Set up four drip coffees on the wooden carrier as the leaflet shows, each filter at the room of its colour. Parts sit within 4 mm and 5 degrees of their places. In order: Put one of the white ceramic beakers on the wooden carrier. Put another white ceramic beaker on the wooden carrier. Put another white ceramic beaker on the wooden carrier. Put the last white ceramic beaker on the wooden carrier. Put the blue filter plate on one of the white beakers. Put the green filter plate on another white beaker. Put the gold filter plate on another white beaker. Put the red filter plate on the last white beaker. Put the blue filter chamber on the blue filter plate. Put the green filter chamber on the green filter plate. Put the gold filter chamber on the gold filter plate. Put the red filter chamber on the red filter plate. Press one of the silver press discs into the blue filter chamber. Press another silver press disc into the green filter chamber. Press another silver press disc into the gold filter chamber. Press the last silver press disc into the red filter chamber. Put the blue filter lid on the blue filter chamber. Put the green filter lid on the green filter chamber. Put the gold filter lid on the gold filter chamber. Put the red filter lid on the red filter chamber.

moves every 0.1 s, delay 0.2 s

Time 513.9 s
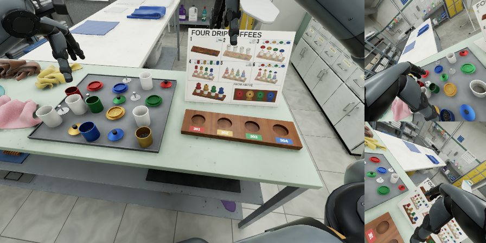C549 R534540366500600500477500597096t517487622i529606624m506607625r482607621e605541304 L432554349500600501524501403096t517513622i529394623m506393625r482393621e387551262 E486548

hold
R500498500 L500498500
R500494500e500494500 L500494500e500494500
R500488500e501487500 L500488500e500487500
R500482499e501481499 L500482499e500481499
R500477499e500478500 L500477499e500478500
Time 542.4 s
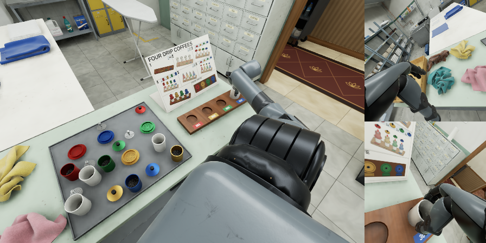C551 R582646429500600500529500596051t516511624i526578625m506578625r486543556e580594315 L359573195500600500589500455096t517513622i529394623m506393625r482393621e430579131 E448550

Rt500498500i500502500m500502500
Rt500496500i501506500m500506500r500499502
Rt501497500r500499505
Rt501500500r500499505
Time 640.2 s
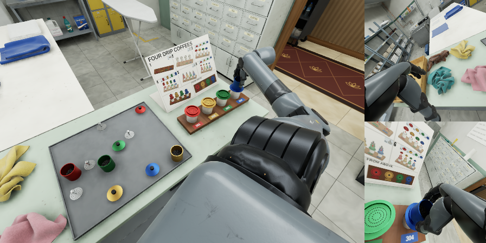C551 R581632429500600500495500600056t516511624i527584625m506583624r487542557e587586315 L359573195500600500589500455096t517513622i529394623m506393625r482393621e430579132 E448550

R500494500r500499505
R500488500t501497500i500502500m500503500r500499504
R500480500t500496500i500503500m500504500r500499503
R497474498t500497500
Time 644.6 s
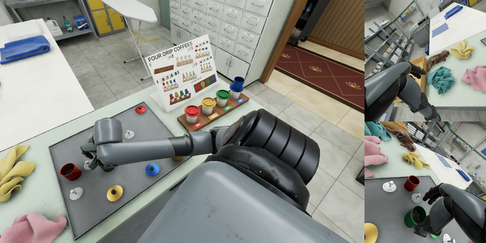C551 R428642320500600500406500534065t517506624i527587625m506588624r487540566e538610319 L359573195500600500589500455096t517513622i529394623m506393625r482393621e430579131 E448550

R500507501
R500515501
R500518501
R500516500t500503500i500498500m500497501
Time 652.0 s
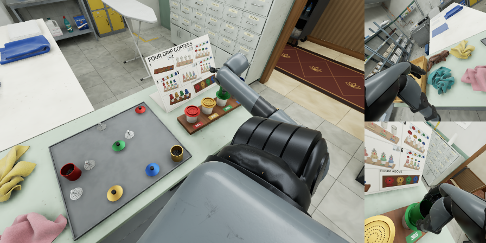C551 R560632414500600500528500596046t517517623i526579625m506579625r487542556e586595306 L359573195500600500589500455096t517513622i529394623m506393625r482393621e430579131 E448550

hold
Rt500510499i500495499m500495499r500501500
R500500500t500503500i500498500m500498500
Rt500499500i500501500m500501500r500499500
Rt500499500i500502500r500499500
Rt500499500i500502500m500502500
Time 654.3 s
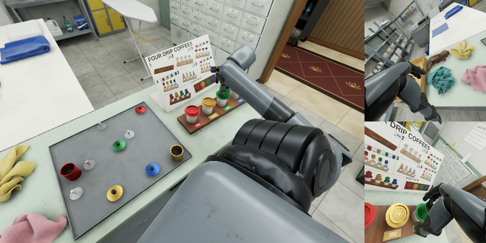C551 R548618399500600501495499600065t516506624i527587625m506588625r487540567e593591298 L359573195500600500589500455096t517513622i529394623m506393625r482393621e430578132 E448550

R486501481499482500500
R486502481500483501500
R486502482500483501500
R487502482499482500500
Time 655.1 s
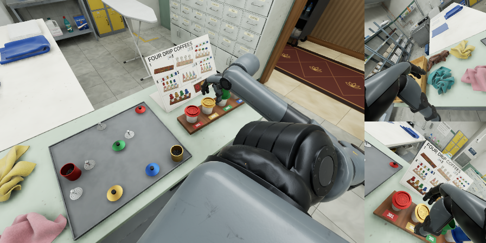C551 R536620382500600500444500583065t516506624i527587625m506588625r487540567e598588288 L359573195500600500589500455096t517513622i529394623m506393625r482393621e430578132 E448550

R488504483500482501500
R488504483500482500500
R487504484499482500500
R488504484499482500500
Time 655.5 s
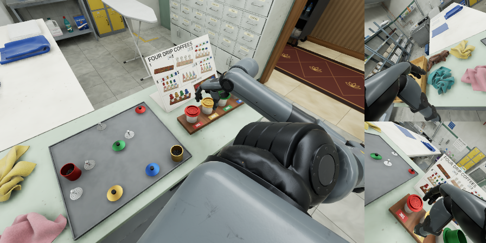C551 R531622374500600501424499565065t516506624i527587625m506588625r487540567e601585287 L359573195500600500589500455096t517513622i529394623m506393625r482393621e430579132 E448550

R488504483500483500500
R487505483500483500500
R487505483499482500500
R487505483499482500500
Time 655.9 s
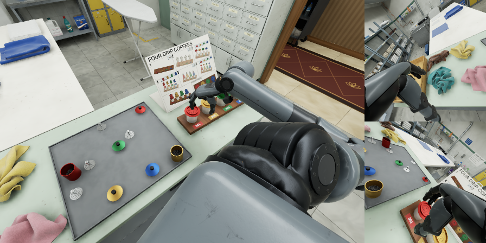C551 R525623367500600501409500542065t516506624i527587625m506588625r487540567e601583287 L359573195500600500589500455096t517513622i529394623m506393625r482393621e430579131 E448550

R487506482500482500500
R486506482500482500500
R486507482500483500500
R486507481500483500500
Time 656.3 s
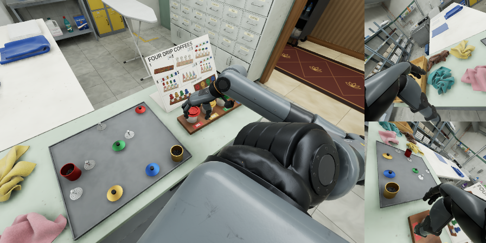C551 R519626359500600500401500516065t516506624i527587625m506588625r487540567e601582290 L359573195500600500589500455096t517513622i529394623m506393625r482393621e430579131 E448550

R485507480500482501500
R485508480500482500500
R484510479499482500500
R482510477499483500500
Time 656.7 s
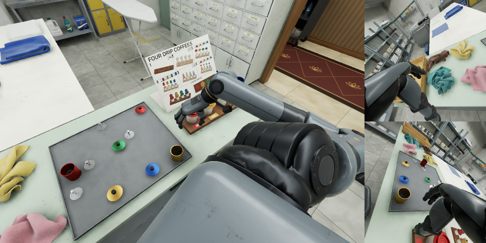C551 R513629350500600501401500489065t516506624i527587625m506588625r487540567e600582293 L359573195500600500589500455096t517513622i529394623m506393625r482393621e430579132 E448550

R481511475500483500500
R480513473500483500500
R482515476500485500500
R485515480500489501500
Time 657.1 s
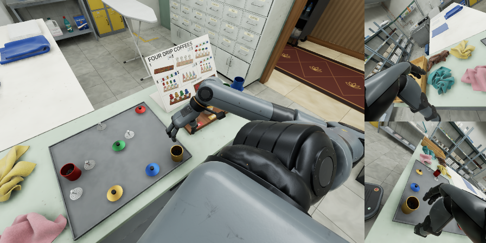C551 R505634340500600500407500463065t516506624i527587625m506588625r487540567e598582299 L359573195500600500589500455096t517513622i529394623m506393625r482393621e430579131 E448550

R491513488
R497510496500499500500
R500506500
hold
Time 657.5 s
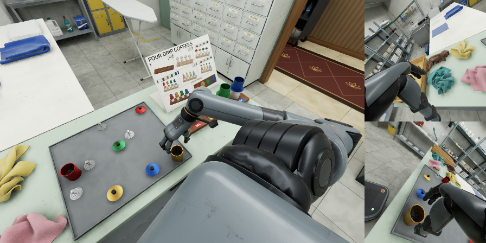C551 R500641332500600500413500451065t516506624i527587625m506588625r487540567e596583303 L359573195500600500589500455096t517513622i529394623m506393625r482393621e430579131 E448550

hold
R500500500
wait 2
R498501498
R496503497
R496508498
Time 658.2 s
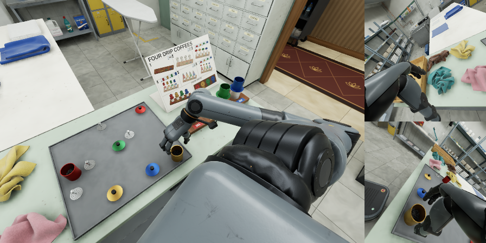C551 R500642333500600500413500451065t516506624i527587625m506588625r487540567e595584303 L359573195500600500589500455096t517513622i529394623m506393625r482393621e430579132 E448550

R498513500
R500516500
R501517500t500503500i500498500m500497500
R500514500t500505500i500496500m500495500
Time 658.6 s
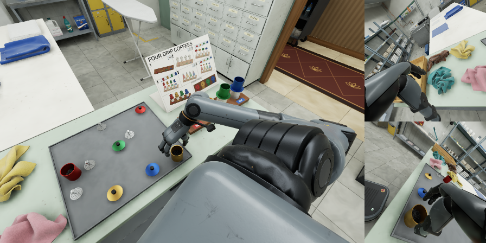C551 R499645332500600500413500451065t516506624i527587625m506588625r487540567e594585304 L359573195500600500589500455096t517513622i529394623m506393625r482393621e430579132 E448550

R500511500i500496500m500495500
R500507500t500501500i500499500m500499500
R500504500t501505500i500498500m500498500r500500499
Rt500501500m500499500r500499500
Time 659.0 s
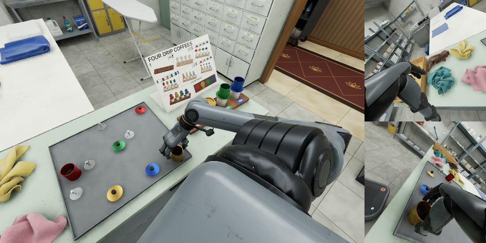C551 R499651332500600500413500451058t516510624i527584625m506583625r487540567e593587303 L359573195500600500589500455096t517513622i529394623m506393625r482393621e430579132 E448550

Rt500503500m500498500r500500499
R500500500t500507499i500496499m500495499r500500498
Rt501512499i500494500m500493499r500500497
Rt500503500i500496500m500496500r500500501
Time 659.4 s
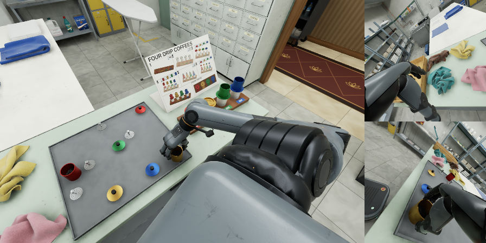C551 R499652332500600500413500451054t517512624i527582625m506582625r487540566e593587303 L359573195500600500589500455096t517513622i529394623m506393625r482393621e430579132 E448550

Rt500499500i500499500m500501500
Rt500505500i500497500m500499500r500500501
Rt501511499i500495500m500496500r500500498
Rt501514498i500494499m500494499r500500497
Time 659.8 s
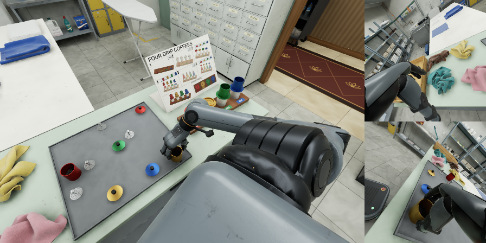C551 R499652332500600500413500451049t516515624i527581625m506578624r487540566e593587303 L359573195500600500589500455096t517513622i529394623m506393625r482393621e430579132 E448550

Ri499493499r500500497
Rt501514498i499492499m500494498r500500497
Rt501513498r500500497
Rm500494499r500500497
R500499500r500500497
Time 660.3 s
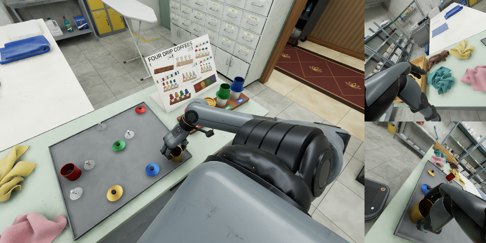C551 R499652332500600500413500451046t516517623i527580624m506577624r487540562e593587303 L359573195500600500589500455096t517513622i529394623m506393625r482393621e430579132 E448550

R500496500
R501491501
R504486505500502500500t502513498r500501498
R507482511499504500500
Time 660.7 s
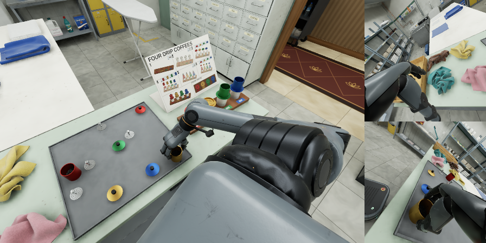C551 R499652332500600500413500451046t516517623i527580624m506577624r487540559e593587303 L359573195500600500589500455096t517513622i529394623m506393625r482393621e430579132 E448550

R512479519499509500500
R516478525500513500500r500502499
R517478527500516500500
R517480527500517500500
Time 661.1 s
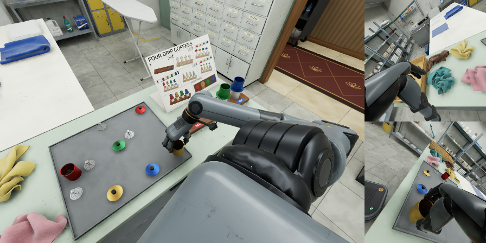C551 R502644337500600500409500458046t517517623i527580624m506577624r487541557e596584302 L359573195500600500589500455096t517513622i529394623m506393625r482393621e430579132 E448550

R516481526500518500500
R515482525500518500500
R514484523500518499500
R514486522500518499500e504495495
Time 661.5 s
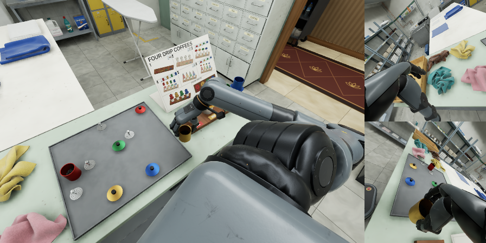C551 R509635349499600500402499482046t517517623i527580624m506577624r486543556e598583297 L359573195500600500589500455096t517513622i529394623m506393625r482393621e430579132 E448550

R513487522500518500500
R513488522500518500500
R513489521500518500500
R513491520501518500500
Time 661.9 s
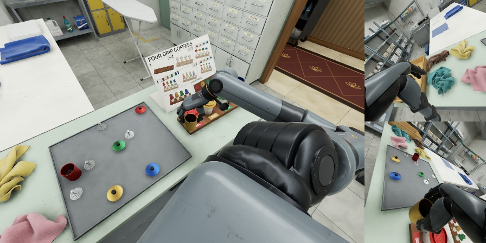C551 R515629359500600499400500510046t517517623i527580624m506577624r486543556e600582295 L359573195500600500589500455096t517513622i529394623m506393625r482393621e430579132 E448550

R512492520501518500500
R512492521500518500500
R513493521500519500500
R513495521500519500500
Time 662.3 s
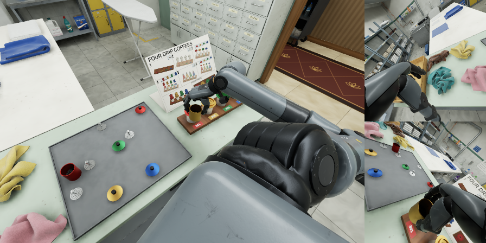C551 R520624368500600500407500536046t517517623i527580624m506577624r486543556e600582293 L359573195500600500589500455096t517513622i529394623m506393625r482393621e430579132 E448550

R513495522500518500500
R514496523500518499500
R514497523500518499500
R515497525501518500500
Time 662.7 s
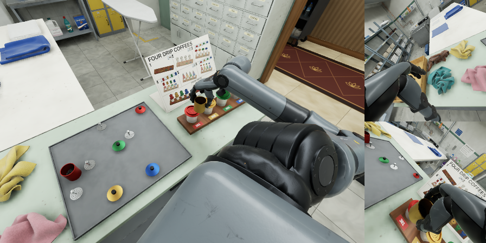C551 R526622378499600500421500561046t517517623i527580624m506577624r486543556e600583293 L359573195500600500589500455096t517513622i529394623m506393625r482393621e430579132 E448550

R516497527501518500500
R518499529500517500500
R517502528500514500500
R514506524500511499500
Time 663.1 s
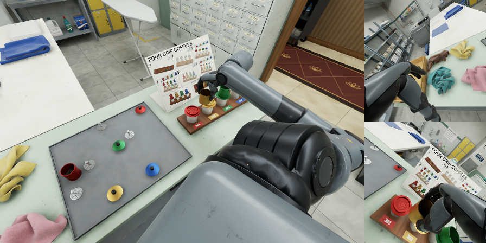C551 R533620389500600500441500581046t517517623i527580624m506577624r486543556e598585296 L359573195500600500589500455096t517513622i529394623m506393625r482393621e430579132 E448550

R508510514501506499500
R502513504501502500500
R500512499
R500507499
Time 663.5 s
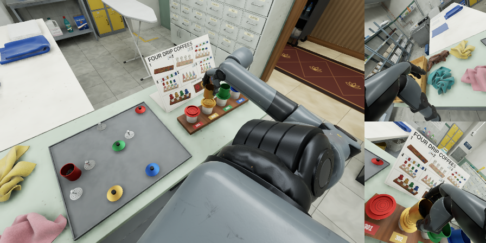C551 R539623399500600500455500589046t517517623i527580624m506577624r486543556e595586300 L359573195500600500589500455096t517513622i529394623m506393625r482393621e430579131 E448550

hold
R500501500
hold
hold
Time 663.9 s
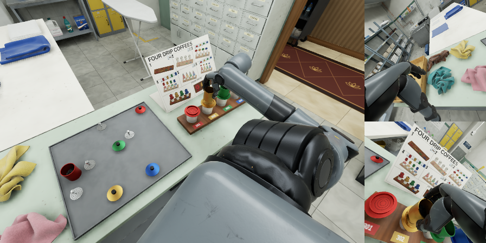C551 R539626399500600500455500589046t517517623i527580624m506577624r486543556e595588300 L359573195500600500589500455096t517513622i529394623m506393625r482393621e430579132 E448550

hold
R502505500
R503511500
R502510500
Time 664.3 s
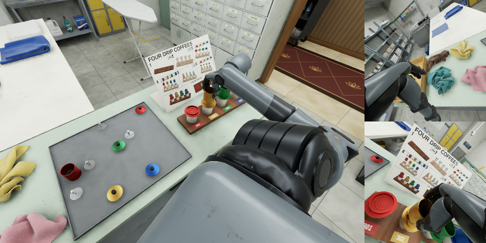C551 R539627399500600500455500589046t517517623i527580624m506577624r486543556e595588300 L359573195500600500589500455096t517513622i529394623m506393625r482393621e430579132 E448550

R501506500t500513498
R500506500e501499500
R500507500
R500506500
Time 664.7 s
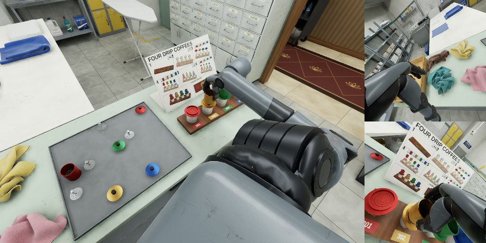C551 R540631399500600500455500589046t516517623i527580624m506577624r486543556e594589299 L359573195500600500589500455096t517513622i529394623m506393625r482393621e430579131 E448550

R500504500
R500502500
R500501500
hold
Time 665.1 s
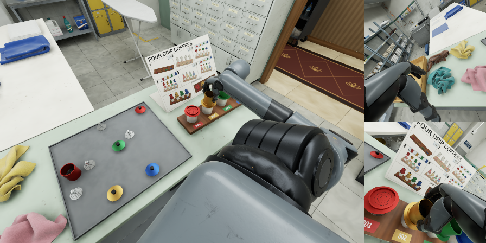C551 R540633399500600500455500589046t516517623i527580624m506577624r486543556e594589299 L359573195500600500589500455096t517513622i529394623m506393625r482393621e430579131 E448550

hold
R500500500t501507499i500496500m500497499
Rt501500500i500499500m500499500
Rt500499500i500501500m500501500
Rt500499500i500502500m500502500
Rt500499500i500503500m500503500
Rt500498500i500503500m500503500
Rt500494500i500504500m500505500r500499504
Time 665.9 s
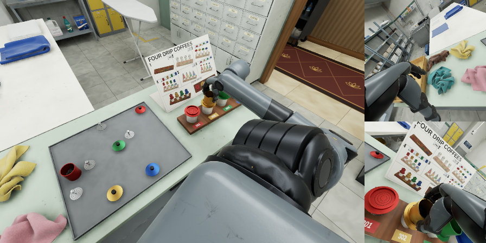C551 R540633399500600500455500589050t516515623i527583625m506580624r486543556e594589299 L359573195500600500589500455096t517513622i529394623m506393625r482393621e430579132 E448550

R500499500i500502500r500499505
Rt501496500i500499500r500499505
R500499500t501499500r500499505
R500494500i500499500r500499505
R500488500t500498500i500502500m500502500r500499504
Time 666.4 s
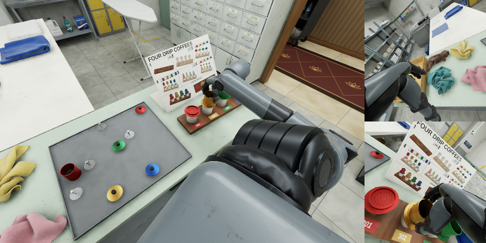C551 R539633399500600500455500589059t516509623i527585625m506584624r487542561e594589299 L359573195500600500589500455096t517513622i529394623m506393625r482393621e430579131 E448550

R500480499t500496500i500504500m500504500
R497474497m500503500r500500501
R484475491500499500500t500498500r500500501
R470480483500497500500
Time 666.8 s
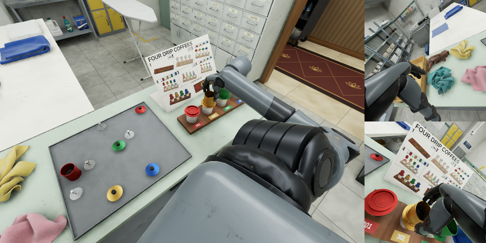C551 R539628399500600500455500589062t517508623i527586625m506586624r487540566e595587299 L359573195500600500589500455096t517513622i529394623m506393625r482393621e430579131 E448550

R460487477500496500500
R455494474500495500500
R454499473500494500500
R453501473500494500500e494501511
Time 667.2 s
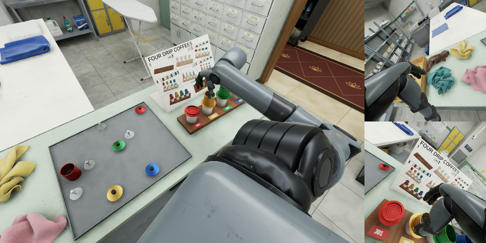C551 R528619392500600500452500588066t517506623i527588625m506587624r487540567e595586301 L359573195500600500589500455096t517513622i529394623m506393625r482393621e430579132 E448550

R453502472499494500500
R453502472499493500500
R453503473500492500500
R453503473500492501500
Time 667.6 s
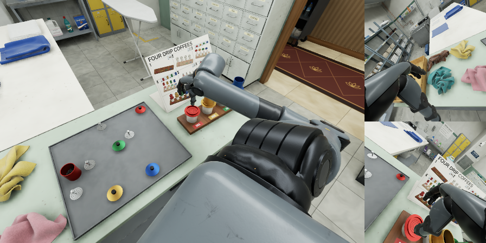C551 R507619380500600500444500583066t517506623i527588625m506587624r487540567e592587305 L359573195500600500589500455096t517513622i529394623m506393625r482393621e430578132 E448550

R453504473500492501500
R453504472500491501500
R454504472500491500500
R454505472499491500500
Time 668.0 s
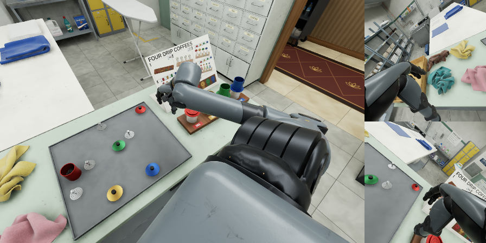C551 R487621368500600500435500576066t517506623i527588625m506587624r487540567e585589314 L359573195500600500589500455096t517513622i529394623m506393625r482393621e430578132 E448550

R453505473499491501500
R453506473500491501500
R453506472500492501500
R454506472500492501500
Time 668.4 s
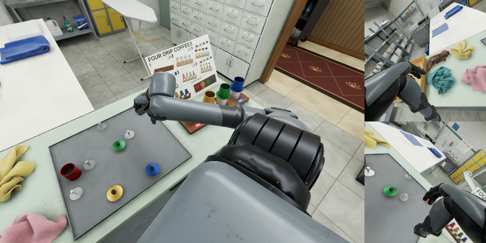C551 R467623355501600500425501567066t517506623i527588625m506587624r487540567e572593323 L359573195500600500589500455096t517513622i529394623m506393625r482393621e430579132 E448550

R454506472500491501500
R454507472499491501500
R454508472499492500500
R454508472500493500500
